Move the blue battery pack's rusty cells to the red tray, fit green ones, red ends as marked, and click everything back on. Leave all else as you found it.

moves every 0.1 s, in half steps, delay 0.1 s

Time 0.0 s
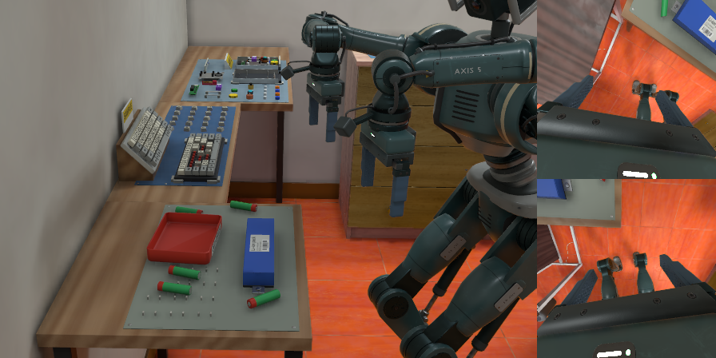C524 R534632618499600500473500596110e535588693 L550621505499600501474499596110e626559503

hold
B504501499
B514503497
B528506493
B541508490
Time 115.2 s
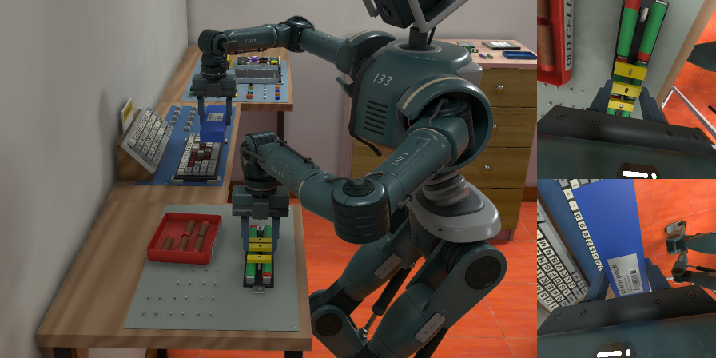C524 R466646670500600500600500500058e522596721 L500668547500600500600500501046e539614484

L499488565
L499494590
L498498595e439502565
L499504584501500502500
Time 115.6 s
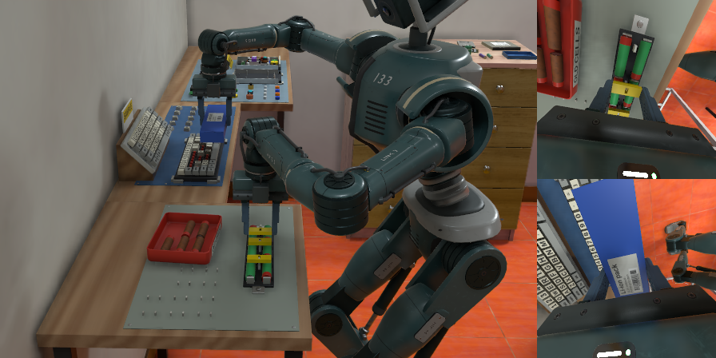C524 R466646670500600500600500500058e522596721 L500665562500600500600500500047e527615495

L501508556
L501510523
L499508504
L500506500
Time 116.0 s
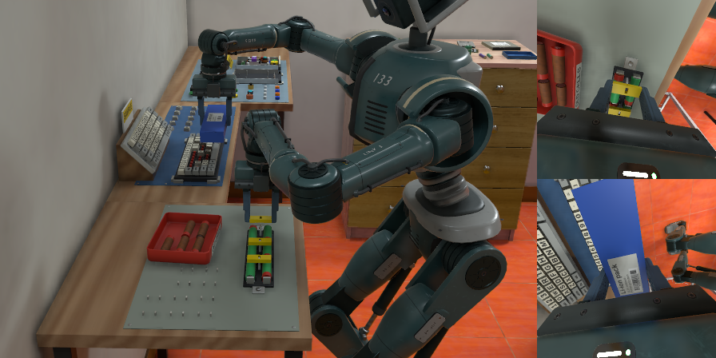C524 R466646670500600500600500500058e522596721 L500667572500600500600500501046e523616501

hold
hold
hold
L500504500
L500508500
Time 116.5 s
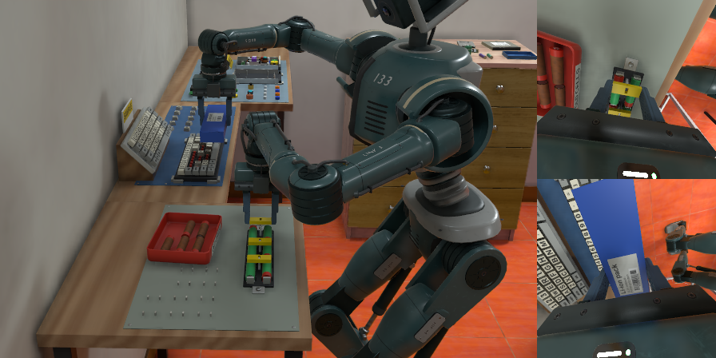C524 R466646670500600500600500500058e522596721 L499667572500600500600500500046e523616501

L500510500
L500510500
L500510500
L500512500
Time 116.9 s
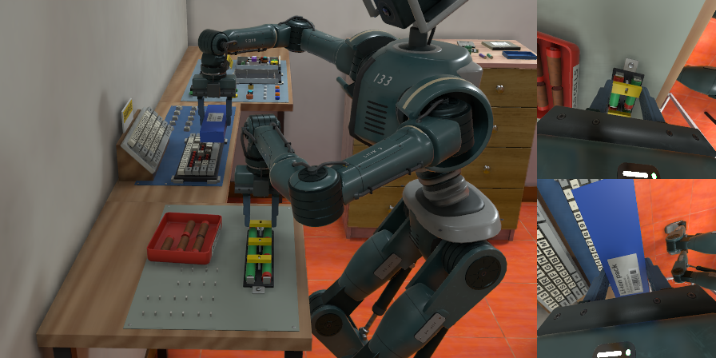C524 R466646670500600500600500500058e522596721 L500670572500600500600500500046e523617501

L500520500
L500528500
L500530500
L500528500
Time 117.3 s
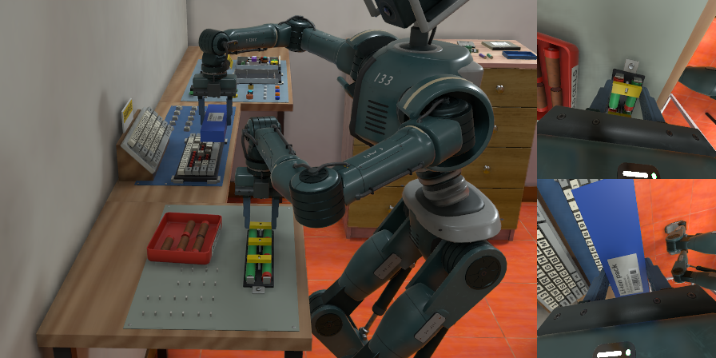C524 R467645670499600500600501500058e522596721 L500670572499600500600501500046e524618501

L500514500
L500500500
L500498500
hold
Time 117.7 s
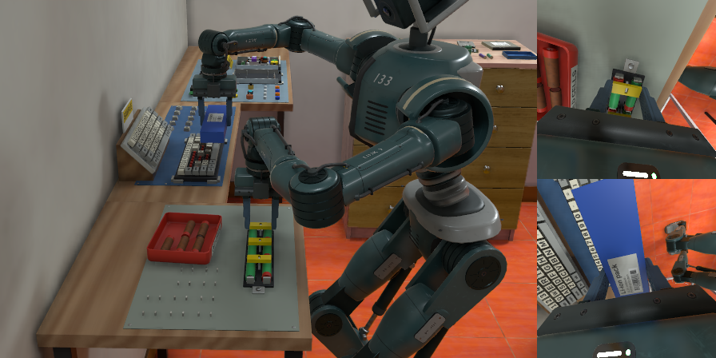C524 R466646670500600500600500500058e522597721 L500670572500600500600500500046e523618501

hold
hold
L500498500500500500513
hold
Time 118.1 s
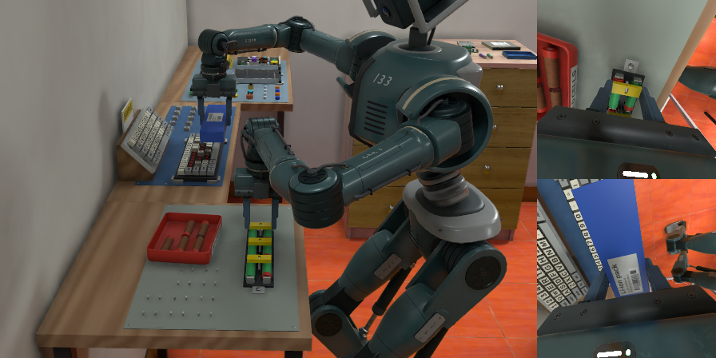C524 R466646670500600500600500500058e522596721 L500670572500600500600500500047e523618501

hold
hold
R501502496 L500496500
R505502477 L500480500
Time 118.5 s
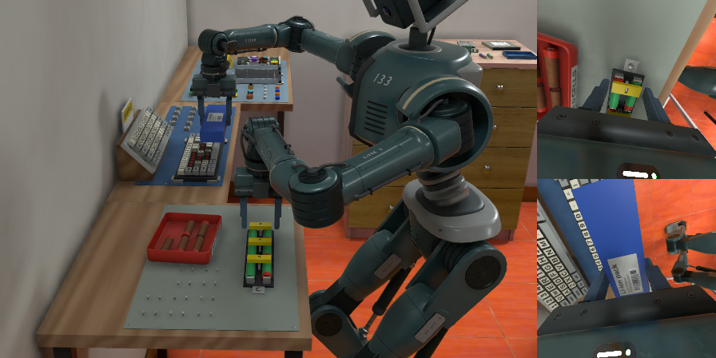C524 R466646670500600500600500500058e522596721 L500670572500600500600500500059e523618501

R513504454 L499462498
R522508428 L503452489
R526510408 L506448473
R528510395 L513448441
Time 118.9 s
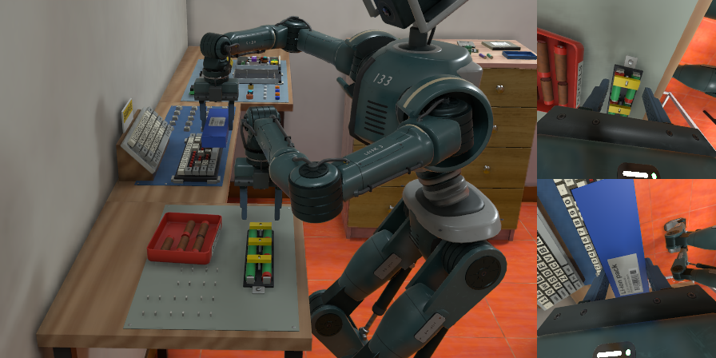C524 R470647658500600500600500500058e516596716 L500662570500600500600500500059e524613499

R530510388e443490445 L519452412
R532508387e442488436 L523462392
R530508388e441490426 L524472388e589478418
R530508388 L524480388
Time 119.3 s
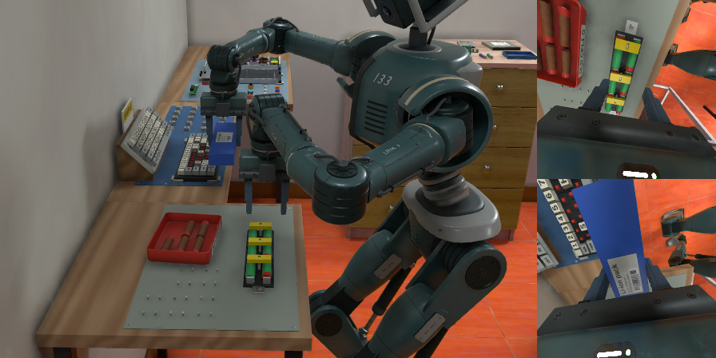C524 R476649634500600500600500500058e503594702 L504653551500600500600500500059e539608482

R529510386 L524486388
R531510385 L525492385499500498500
R529508386 L525492385
R530508388 L526494387
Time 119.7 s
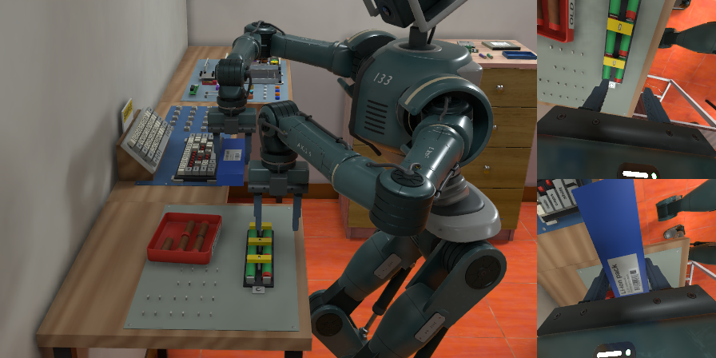C524 R482651612500600500600500500058e494594687 L508650530500600500600500500059e556606473

R530510388e474498389 L524496388
R530510388e482494390 L522498395
R530510388e491500390 L521498406
R530512388 L517498426
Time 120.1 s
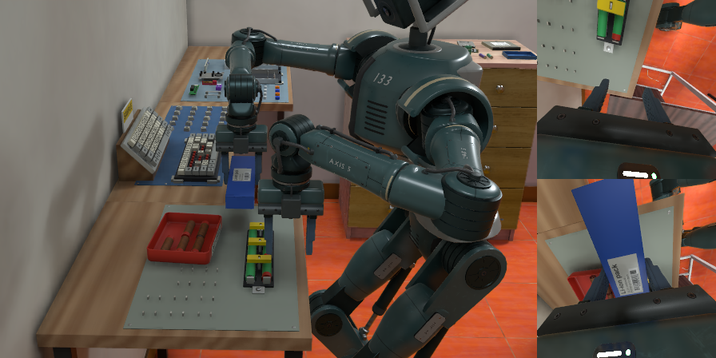C524 R490653585500600500600500500058e488594658 L514649503500600500600500500059e581603467

R529514386 L512500446
R529516386 L506502471
R529520390 L501500489500500500500
R523526411 L500500500
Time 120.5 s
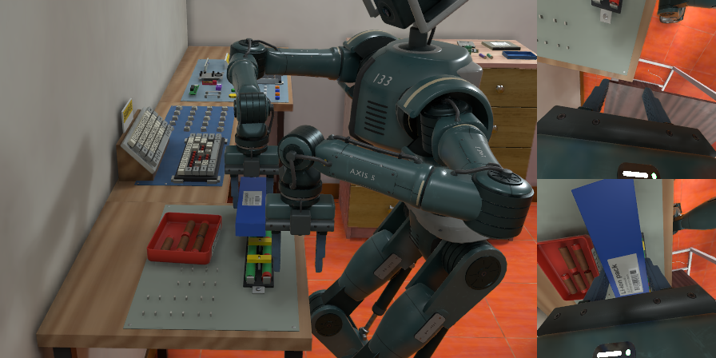C524 R497656561500600500600500500058e492597633 L516649493500600500600500500059e586603466

R516528436
R506524467
R501518489
R498510501
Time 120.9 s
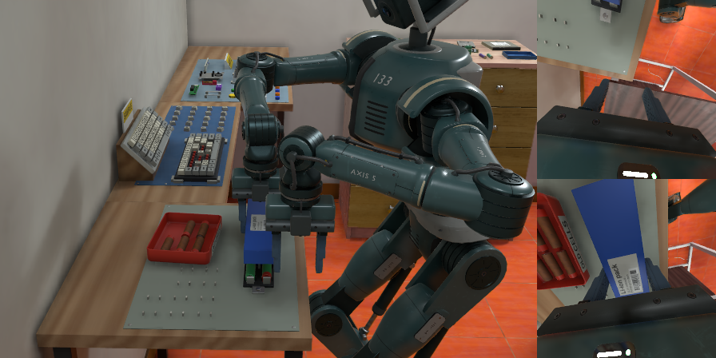C524 R500662549500600500600500500058e495600625 L516649494499600500600501500059e586603466

hold
R500500500
hold
R500502500
R500510500
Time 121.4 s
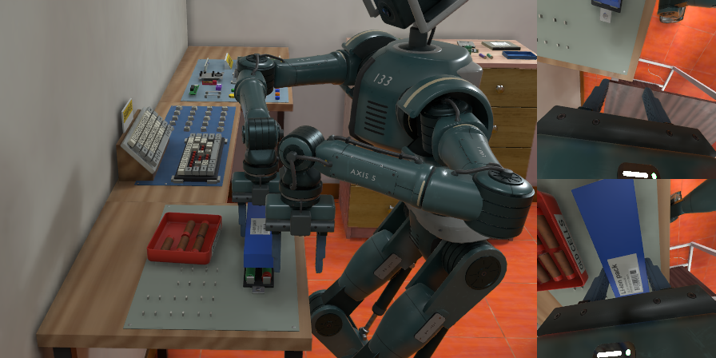C524 R500663549500600500600500500058e495600625 L516649494499600500600501500059e586603466

R498520501
R498524501
R500522500
R503522501
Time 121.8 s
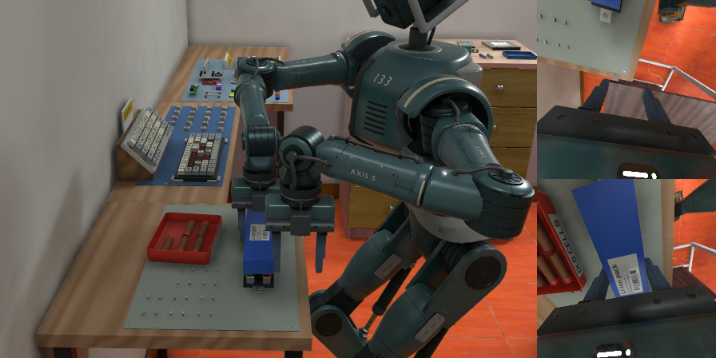C524 R500667549500600500600500500058e495603625 L516649494499600500600501500059e586603466

R500524500
R500522500
R500522500
R500530500
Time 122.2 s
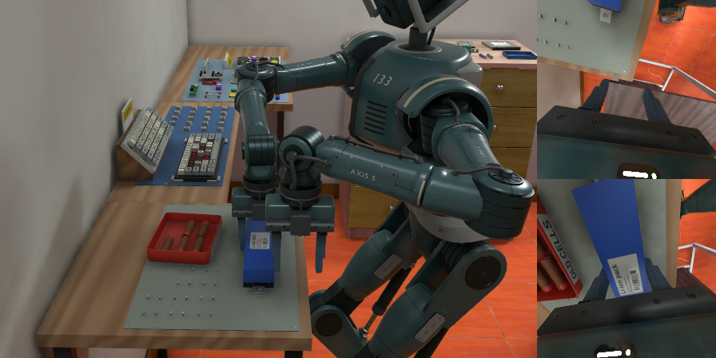C524 R500672549500600500600500500058e495605624 L516649494499600500600501500059e586603466

R502536499
R500540500
R502534499
R502518499
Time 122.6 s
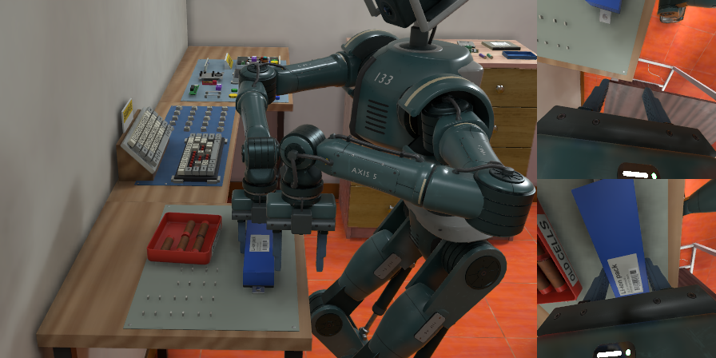C524 R499672549500600500600500500058e495606624 L517648494499600500600501500059e586603466

R502500499
R502496499
hold
L500498500
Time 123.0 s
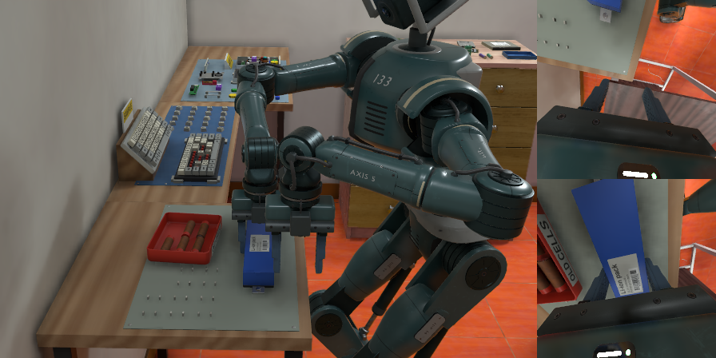C524 R499672549500600500600500500058e495605624 L516649494500600500600500500059e586603466

hold
R500500500
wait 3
R500500500500500500513
hold
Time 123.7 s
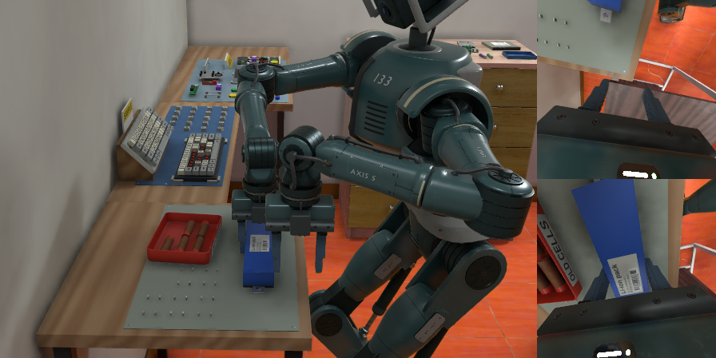C524 R499672549500600500600500500059e495605624 L516649494499600500600501500059e586603466

hold
hold
hold
R500488500
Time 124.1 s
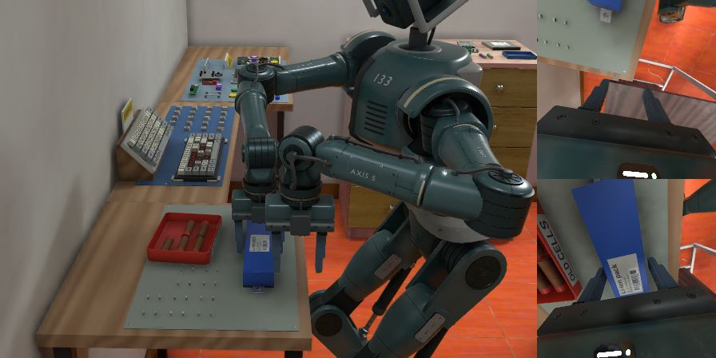C524 R499672549500600500600500500071e495605624 L516649494499600500600501500059e586603466

R500470500
R500452500
R500440500
R500432500
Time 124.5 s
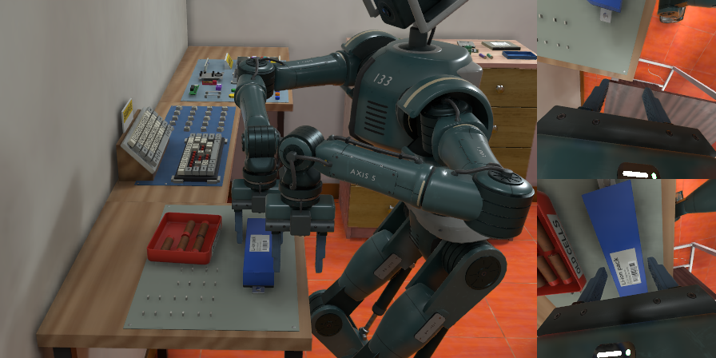C524 R500663549500600500600500500071e495600625 L516649494499600500600501500059e586603466

R500432500
R500442500
R500458500
R500476500
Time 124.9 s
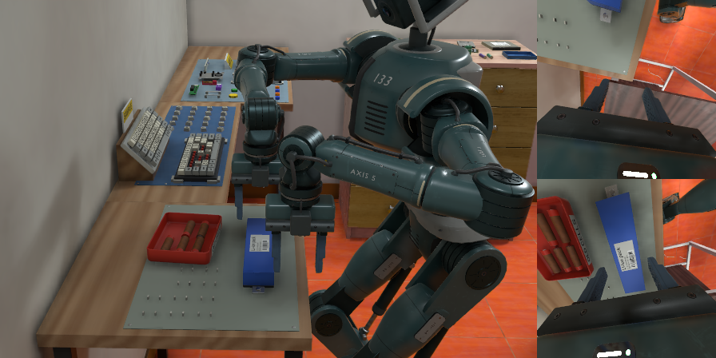C524 R500651549500600500600500500071e495594625 L516649494499600500600501500059e586603466

hold
hold
hold
hold
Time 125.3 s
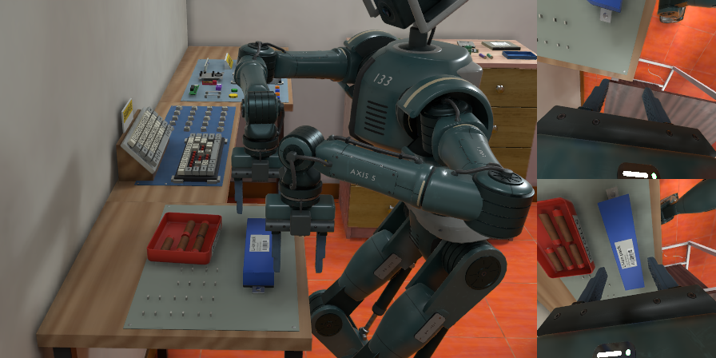C524 R500650549500600500600500500071e495594625 L516649494499600500600501500059e586603466

hold
hold
hold
hold
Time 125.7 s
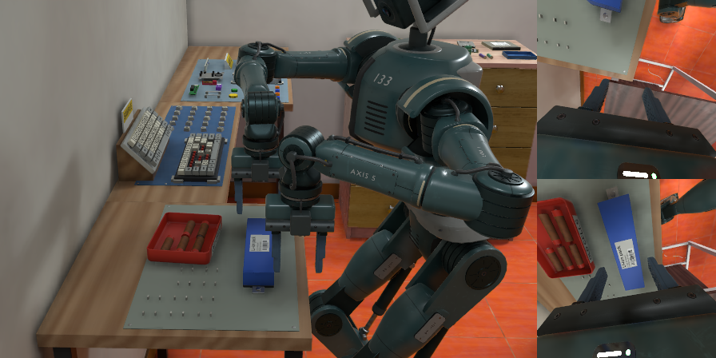C524 R500650549500600500600500500071e495594625 L516649494499600500600501500059e586603466

hold
hold
hold
hold
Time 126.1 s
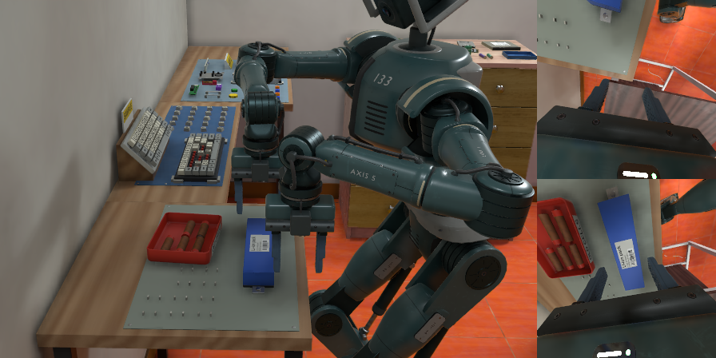C524 R500650549500600500600500500071e495594625 L516649494499600500600501500059e586603466

done
